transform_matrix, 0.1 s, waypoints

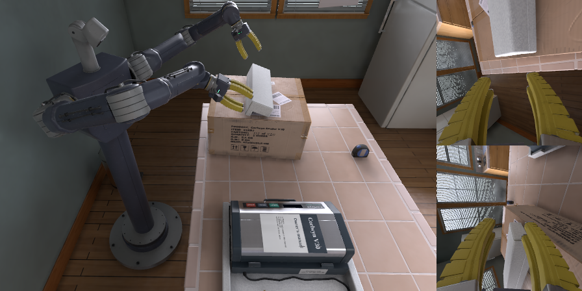R 639 218 366, 80 37 -47, -43 -18 -88, 55. L 467 682 357, 61 1 -80, -75 -32 -58, 67. Camera 990 -658 981, -36 64 -68, 88 48 0
right matrix: 0.410 -0.429 0.805 0.639 -0.912 -0.181 0.368 0.218 -0.012 -0.885 -0.466 0.366; gripper: 0.055
left matrix: 0.265 -0.750 0.606 0.467 -0.946 -0.324 0.014 0.682 0.186 -0.577 -0.795 0.357; gripper: 0.067

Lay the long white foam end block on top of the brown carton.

right matrix: 0.416 -0.433 0.800 0.613 -0.909 -0.185 0.373 0.206 -0.014 -0.882 -0.470 0.398; gripper: 0.095
left matrix: 0.269 -0.751 0.603 0.438 -0.945 -0.326 0.016 0.673 0.185 -0.575 -0.797 0.389; gripper: 0.108
